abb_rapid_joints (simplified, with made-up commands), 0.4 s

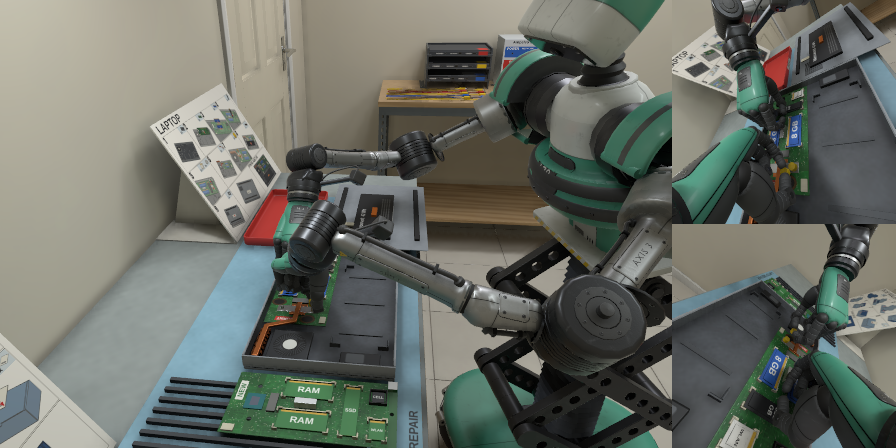R joints 67 17 -48 76 70 -75 -36, 589 11 824, 2 2 -100, 24 97 2, 0, tips 18 37 107, 18 57 108, 6 43 74, -10 40 66, -22 39 60. L joints 70 37 -48 81 86 -78 -44, 588 131 844, -1 1 -100, -25 97 1, 1, tips 18 -35 106, 18 -57 109, 7 -44 63, -10 -42 56, -22 -42 51. Torso joints 177. Base. Camera 606 769 1330, -9 -88 -47, -99 11 -2
T_ROB_R: MoveAbsJ [67.4,16.9,-47.6,75.9,70.4,-75.0,-36.3], v10, fine, tool0;
T_ROB_R: g_MoveTo 0.0;
T_ROB_R: Set_thumb [17.5,36.6,106.8];
T_ROB_R: Set_index [18.4,57.3,107.8];
T_ROB_R: Set_middle [6.2,43.4,74.0];
T_ROB_R: Set_ring [-9.9,40.2,65.9];
T_ROB_R: Set_little [-21.6,39.1,59.7];
T_ROB_L: MoveAbsJ [69.5,36.8,-48.2,81.0,86.1,-78.0,-44.0], v10, fine, tool0;
T_ROB_L: g_MoveTo 0.6;
T_ROB_L: Set_thumb [17.7,-34.9,106.1];
T_ROB_L: Set_index [18.3,-56.7,108.8];
T_ROB_L: Set_middle [6.8,-44.2,63.5];
T_ROB_L: Set_ring [-10.3,-42.0,56.1];
T_ROB_L: Set_little [-21.6,-41.7,51.1];
Set_torso [176.6];
Set_base [0.0,0.0,0.0];

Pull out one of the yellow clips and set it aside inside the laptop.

T_ROB_R: MoveAbsJ [67.5,16.4,-48.1,74.8,69.9,-75.1,-36.5], v20, fine, tool0;
T_ROB_R: g_MoveTo 2.2;
T_ROB_R: Set_thumb [17.6,36.6,106.8];
T_ROB_R: Set_index [16.5,64.5,112.0];
T_ROB_R: Set_middle [6.1,43.3,74.1];
T_ROB_R: Set_ring [-9.9,40.3,66.4];
T_ROB_R: Set_little [-21.3,39.2,60.0];
T_ROB_L: MoveAbsJ [59.0,50.9,-44.5,99.3,89.9,-74.6,-40.8], v200, fine, tool0;
T_ROB_L: g_MoveTo 0.0;
T_ROB_L: Set_thumb [18.8,-48.1,98.7];
T_ROB_L: Set_index [21.7,-41.3,98.1];
T_ROB_L: Set_middle [6.8,-43.8,63.6];
T_ROB_L: Set_ring [-10.1,-42.0,56.4];
T_ROB_L: Set_little [-21.2,-41.7,50.9];
Set_torso [175.6];
Set_base [0.0,-0.1,0.0];
